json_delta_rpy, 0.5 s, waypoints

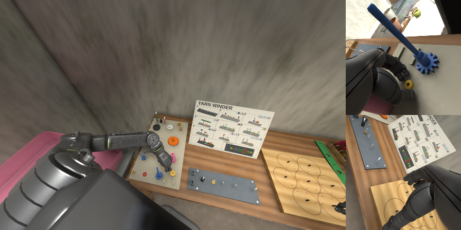R 399 -462 209, 0 0 -100, 58 82 0, 81, tips 13 -10 103, 18 89 104, 3 90 105, -11 90 102, -24 88 86. L 313 200 22, 0 0 -100, 26 97 0, 25, tips 12 -20 104, 20 -58 105, 5 -58 105, -9 -34 55, -18 -33 50. Base. Camera 123 39 700, 61 34 -72, 49 -87 0

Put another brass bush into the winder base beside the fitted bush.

{"right": {"position": {"x": -0.1, "y": 0.4, "z": 0.2}, "thumb": {"thumb_x": -0.1, "thumb_y": 0.1, "thumb_z": 0.0}, "index": {"index_x": 0.0, "index_y": -0.1, "index_z": 0.0}, "middle": {"middle_x": 0.0, "middle_y": -0.1, "middle_z": 0.0}, "ring": {"ring_x": 0.0, "ring_y": -0.1, "ring_z": 0.0}, "little": {"little_x": 0.0, "little_y": -0.1, "little_z": 0.0}}, "left": {"position": {"x": 0.2, "y": -0.1, "z": -2.6}, "rotation": {"roll": 0.2, "pitch": -0.5, "yaw": 0.0}, "grip": 0.33, "thumb": {"thumb_x": -0.1, "thumb_y": -0.1, "thumb_z": 0.0}, "index": {"index_x": 0.0, "index_y": 0.8, "index_z": 0.0}, "middle": {"middle_x": 0.0, "middle_y": -0.5, "middle_z": 0.0}, "ring": {"ring_x": -0.3, "ring_y": -0.2, "ring_z": -1.1}, "little": {"little_x": 0.2, "little_y": 0.0, "little_z": 0.1}}, "base": {"forward": -0.1, "left": -0.3, "turn_left": 0.0}}
